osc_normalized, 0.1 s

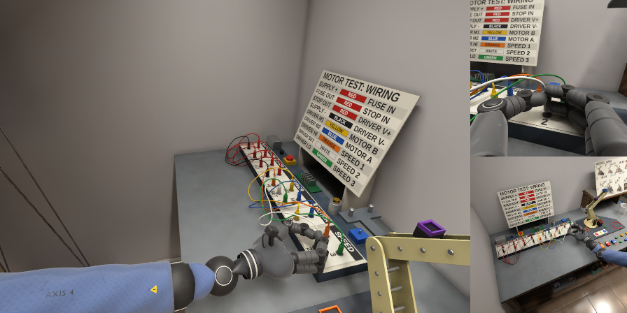R 905 -512 71, 100 2 -1, 2 -100 0, 0, tips 0 -14 160, 15 3 160, -15 11 161. Base. Camera 543 -840 538, 34 81 -47, 92 -39 0

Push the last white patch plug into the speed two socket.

[-0.002, -0.002, -0.018, 0.000, 0.000, 0.000, 1.00, 0.000, 0.000, 0.000, 0.000, 0.000, 0.000, 0.000, 0.000, 0.000, 0.000, 0.000, 0.000]
